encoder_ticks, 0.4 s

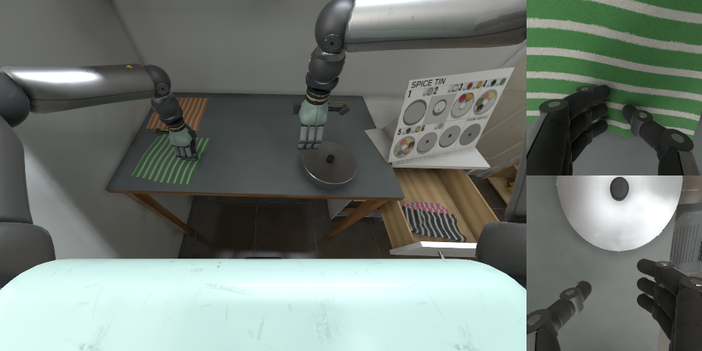R joints 118 26 -117 100 -72 21 -19, 541 -140 941, 1 0 -100, -100 0 -1, 52, tips 0 -36 145, 23 34 147, 0 34 146, -23 34 147. L joints 101 38 -121 83 -68 12 -53, 586 298 799, -2 0 -100, 99 -14 -2, 16, tips 0 18 145, 23 -13 147, 0 -15 147, -23 -14 146. Torso joints 661. Base. Head 0 58. Camera 124 0 1373, 53 0 -85, 0 -100 0
3390,2346,722,3186,1224,2290,1837,52,0,-36,145,23,34,147,0,34,146,-23,34,147,3192,2486,674,2994,1280,2180,1442,16,0,18,145,23,-13,147,0,-15,147,-23,-14,146,661,0,0,2048,2048,2708

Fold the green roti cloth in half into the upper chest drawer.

3390,2345,722,3186,1224,2290,1837,53,0,-36,145,23,35,147,0,34,147,-23,34,147,3191,2485,673,2992,1279,2182,1441,8,0,14,145,23,-11,147,0,-12,147,-23,-12,146,661,0,0,2048,2049,2707
